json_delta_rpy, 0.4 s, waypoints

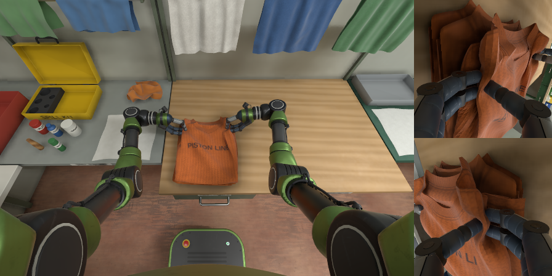R 630 -108 872, 0 64 -77, 0 -77 -64, 0, tips 0 -8 142, 12 10 145, -12 9 144. L 615 114 874, 1 -74 -67, 0 -67 74, 1, tips 0 8 143, 12 -9 145, -12 -10 145. Base. Head 0 58. Camera 104 0 1620, 53 0 -85, 0 -100 0

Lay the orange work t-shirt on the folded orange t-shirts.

{"right": {"position": {"x": -0.4, "y": 2.9, "z": -0.3}, "rotation": {"roll": 0.6, "pitch": 0.0, "yaw": 0.0}, "thumb": {"thumb_x": 0.0, "thumb_y": 16.4, "thumb_z": -8.5}, "index": {"index_x": 0.0, "index_y": -15.6, "index_z": -7.0}, "middle": {"middle_x": 0.0, "middle_y": -14.3, "middle_z": -6.5}}, "left": {"position": {"x": 0.2, "y": 2.7, "z": -0.4}, "rotation": {"roll": 0.1, "pitch": 0.0, "yaw": 0.0}, "grip": 0.00, "thumb": {"thumb_x": 0.0, "thumb_y": -17.8, "thumb_z": -9.7}, "index": {"index_x": 0.0, "index_y": 14.1, "index_z": -6.8}, "middle": {"middle_x": 0.0, "middle_y": 15.4, "middle_z": -7.0}}, "base": {"forward": 0.1, "left": 0.0, "turn_left": 0.0}}
